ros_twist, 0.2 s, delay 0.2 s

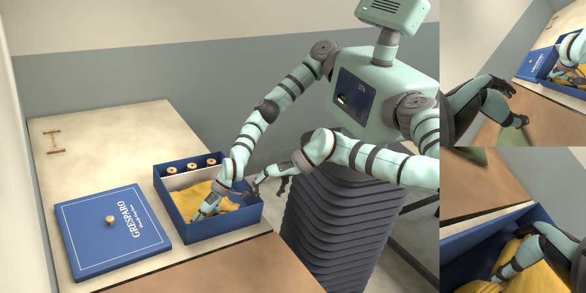R 559 55 19, 2 1 -100, 93 37 2, 81, tips 13 -10 103, 18 89 104, 3 90 105. L 452 217 272, 14 -3 -99, -97 20 -14, 49, tips 12 -9 105, 18 -70 105, 3 -70 105. Base. Camera 876 903 923, -31 -78 -55, -95 31 8

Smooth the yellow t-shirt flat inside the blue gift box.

right_twist: {linear: {x: -0.008, y: 0.008, z: 0.050}, angular: {x: 0.03, y: 0.00, z: 0.00}}
right_gripper: {position: 0.081}
right_thumb: {thumb_x: 0.000, thumb_y: 0.000, thumb_z: 0.000}
right_index: {index_x: 0.000, index_y: 0.000, index_z: 0.000}
right_middle: {middle_x: 0.000, middle_y: 0.000, middle_z: 0.000}
left_twist: {linear: {x: 0.000, y: 0.000, z: 0.000}, angular: {x: 0.00, y: 0.00, z: 0.00}}
left_gripper: {position: 0.049}
left_thumb: {thumb_x: 0.000, thumb_y: 0.000, thumb_z: 0.000}
left_index: {index_x: 0.000, index_y: 0.000, index_z: 0.000}
left_middle: {middle_x: 0.000, middle_y: 0.000, middle_z: 0.000}
cmd_vel: {linear: {x: 0.000, y: 0.000}, angular: {z: 0.00}}
